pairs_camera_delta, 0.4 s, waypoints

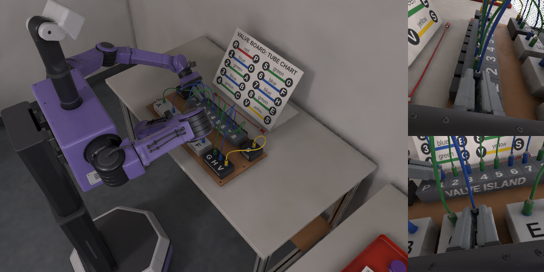R -79 -52 1570, 74 -17 65, 60 59 -53, 11. L -6 -181 1680, 57 79 -21, -80 47 -38, 11. Base. Camera 2045, -2 -65 -76

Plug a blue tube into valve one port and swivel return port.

R: rotation rx=+0.5 ry=+0.2 rz=-0.4 grip=+12 | L: position x=+0 y=+1 z=+2 rotation rx=+0.0 ry=+0.1 rz=-0.1 grip=+12
